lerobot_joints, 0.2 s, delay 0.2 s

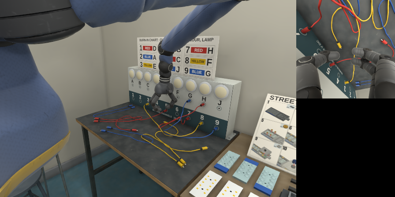R joints 106 41 -129 104 -53 2 26, 782 -270 112, 11 7 -99, -57 82 -1, 30, tips 0 -27 158, 15 26 160, -15 26 160. Torso joints 777. Base. Camera -149 -495 511, 89 30 -33, 32 -95 -1
{"j1.pos": 106.1, "j2.pos": 40.6, "j3.pos": -129.5, "j4.pos": 103.7, "j5.pos": -52.7, "j6.pos": 1.5, "j7.pos": 25.7, "grip.pos": 20, "thumb_x.pos": 0.0, "thumb_y.pos": -27.3, "thumb_z.pos": 158.5, "index_x.pos": 15.2, "index_y.pos": 25.8, "index_z.pos": 160.0, "middle_x.pos": -15.2, "middle_y.pos": 25.6, "middle_z.pos": 160.1, "t1.pos": 777.0, "forward.pos": 0.0, "left.pos": 0.0, "turn_left.pos": 0.0}

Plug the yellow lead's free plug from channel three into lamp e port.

{"j1.pos": 98.1, "j2.pos": 41.4, "j3.pos": -126.5, "j4.pos": 96.5, "j5.pos": -51.7, "j6.pos": 1.1, "j7.pos": 11.8, "grip.pos": 20, "thumb_x.pos": 0.0, "thumb_y.pos": -27.6, "thumb_z.pos": 158.4, "index_x.pos": 15.2, "index_y.pos": 25.4, "index_z.pos": 159.9, "middle_x.pos": -15.2, "middle_y.pos": 25.3, "middle_z.pos": 160.1, "t1.pos": 780.6, "forward.pos": 0.0, "left.pos": 0.0, "turn_left.pos": 0.0}
